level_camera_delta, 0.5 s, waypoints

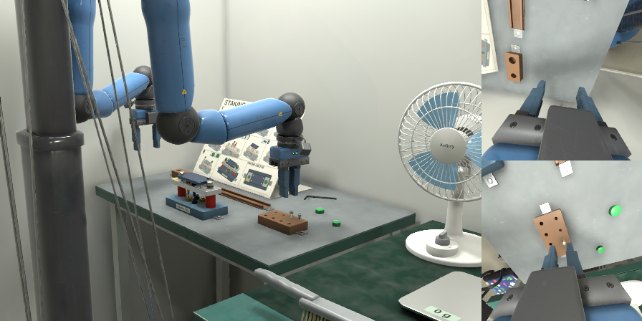R 124 415 1425, 0 100 0, 85 0 53, 21. L -311 369 1812, 0 100 0, -77 0 -64, 63. Base. Camera 511, 0 23 97, 100 0 0

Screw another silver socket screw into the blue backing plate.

R508528496500484500500 L500500500500499500500 B500500500
